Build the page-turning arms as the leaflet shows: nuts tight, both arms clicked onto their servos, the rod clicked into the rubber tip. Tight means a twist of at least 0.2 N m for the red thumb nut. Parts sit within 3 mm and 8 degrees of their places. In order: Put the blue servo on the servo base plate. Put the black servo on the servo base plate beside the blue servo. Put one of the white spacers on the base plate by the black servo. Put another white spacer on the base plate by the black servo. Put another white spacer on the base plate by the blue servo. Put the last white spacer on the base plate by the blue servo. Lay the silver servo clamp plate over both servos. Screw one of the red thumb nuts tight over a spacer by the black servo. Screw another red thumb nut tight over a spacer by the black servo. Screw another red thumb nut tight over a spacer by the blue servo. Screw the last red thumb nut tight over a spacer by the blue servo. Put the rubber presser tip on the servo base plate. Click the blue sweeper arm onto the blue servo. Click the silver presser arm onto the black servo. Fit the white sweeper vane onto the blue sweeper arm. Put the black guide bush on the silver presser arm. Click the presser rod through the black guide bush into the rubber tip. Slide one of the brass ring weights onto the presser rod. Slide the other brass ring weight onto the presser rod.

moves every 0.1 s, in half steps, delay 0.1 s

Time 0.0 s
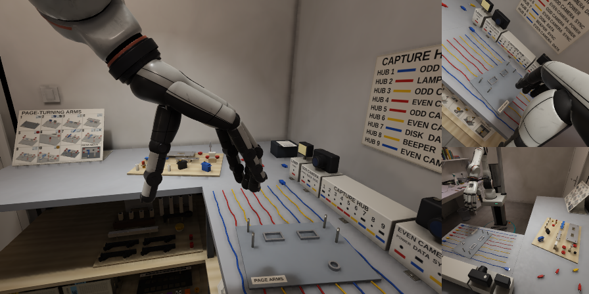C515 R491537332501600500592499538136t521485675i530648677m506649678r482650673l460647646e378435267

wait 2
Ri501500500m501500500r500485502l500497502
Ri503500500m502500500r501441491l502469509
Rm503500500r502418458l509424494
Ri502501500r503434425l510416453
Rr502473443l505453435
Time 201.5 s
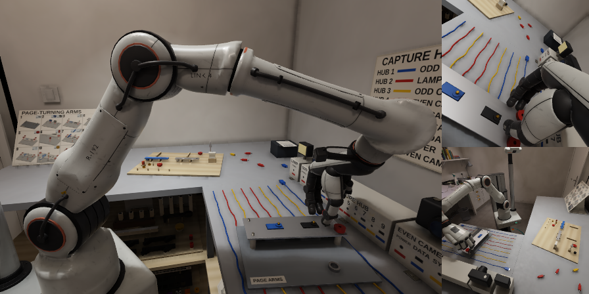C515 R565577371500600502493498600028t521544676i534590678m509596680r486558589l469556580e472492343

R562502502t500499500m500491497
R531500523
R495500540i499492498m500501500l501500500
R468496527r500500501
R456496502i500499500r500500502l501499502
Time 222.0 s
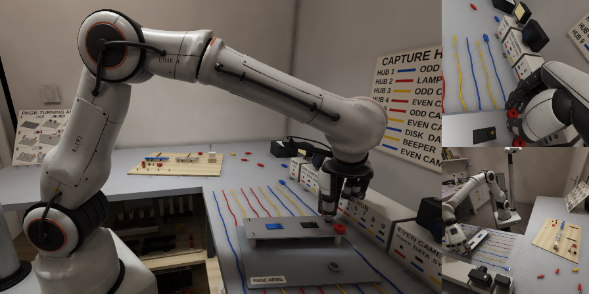C515 R569578374499600502558499582012t516550676i535581678m509586678r486561579l469560572e457483346

hold
R502504496499502497500t513531488m499482492
hold
hold
R502506496499528502500
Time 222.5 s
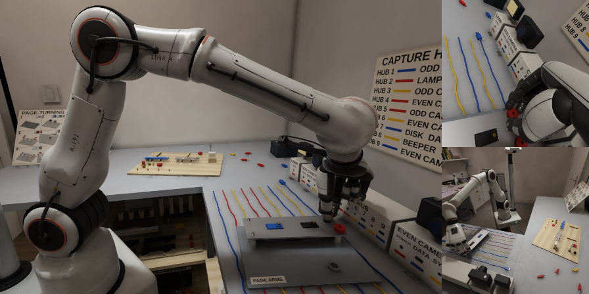C515 R569578374500600502559498581012t517550676i535581678m508586678r486561579l469560572e456482346

R502506496499554502500
R502506496498558499500t514531489i496484494
R502506496498538499500
hold
Rt515531488
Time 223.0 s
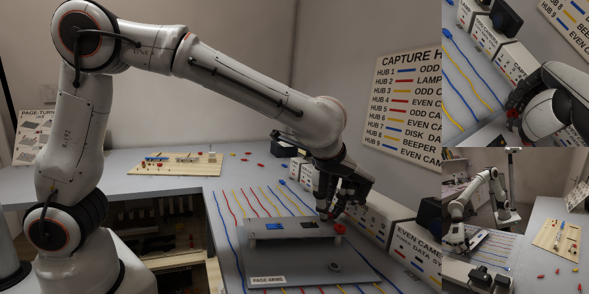C515 R569578374499600502583499556012t517550676i535581678m508586678r486561579l469560572e448479347

hold
Rt512524492i496488496m500487495
R500502496t504508498i498496499m500495499
R500500496t500499500i500501500m500501500
R501498494t500499500
Rt501498500i500502500m500501500
Rt501498500i500502500m500501500
R502500496t501494500i500506499m500505499r500499502l500499502
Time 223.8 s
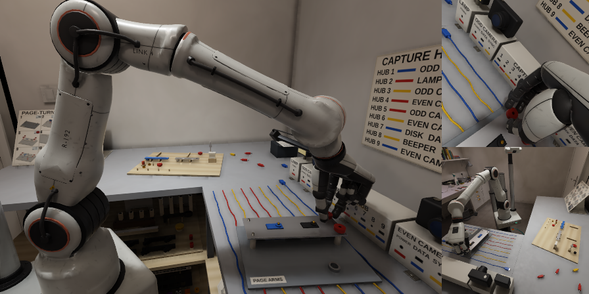C515 R569577374499600502583499556017t516548676i536584678m508588679r486561579l469560572e447479347

Rt503492500i500510499m500508499l500500504
Rt503494500i499510499m500505499r500497508l500498505
Rt504496501i497505500m501500500r500498505l501497508
R498492499498496499500t503498501i498500501r500496506
R497478496498488499500t503498501i499498501r500498505l501498504
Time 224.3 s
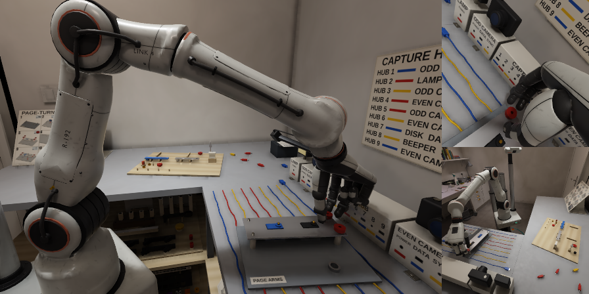C515 R570578373500600502583499555034t520540676i535596677m509595678r486558586l469557579e448479347

R497470492500478500500t501500500l501500502
R499478488502470501500t499501500r500500503l501500502
R500490487502464501500r500501502
R502496487500462500500r500501502
R501496485500462500500
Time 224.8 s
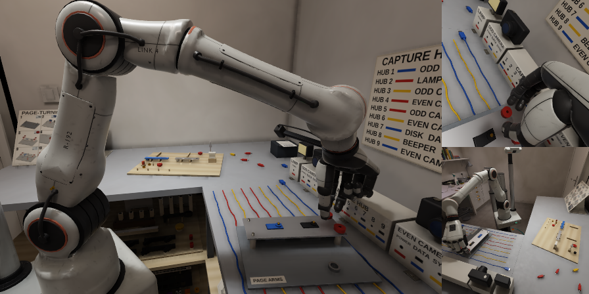C515 R570573371500600501566499575034t521539677i534594678m509593678r486556593l470556584e453481345

R500498487502464501500
R500498487502464501500
R500498487499462502500
R500496487499462502500
R500498487502464501500
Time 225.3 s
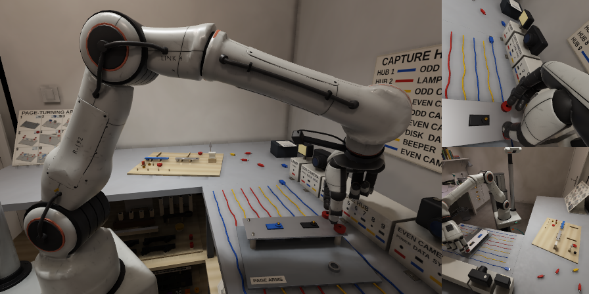C515 R570572367500600500535500594033t521539677i534594678m509593678r486557593l470556584e464486343

R498498486502464501500
R498498486499462502500
R500498487499462502500
R500498487499464502500
R500498487499464502500
